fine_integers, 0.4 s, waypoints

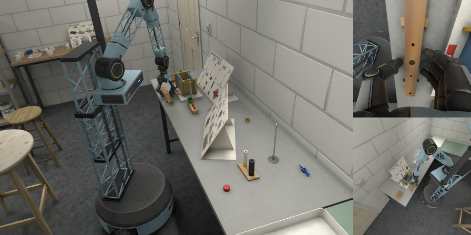R 254 453 31, 0 0 -100, 89 45 0, 47, tips 0 -36 176, 30 34 178, 0 34 178, -30 34 178. Base. Camera 855 -1483 1034, -23 82 -52, 97 21 -11
25391,45298,3061,-16398,-26749,28,4651,0,-3557,17567,3034,3415,17767,0,3424,17781,-3034,3417,17774,0,0,0

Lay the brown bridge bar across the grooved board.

25329,45239,2893,-16396,-26749,6,3585,0,-2938,17527,3034,2890,17768,0,2821,17783,-3034,2814,17775,2,3,0
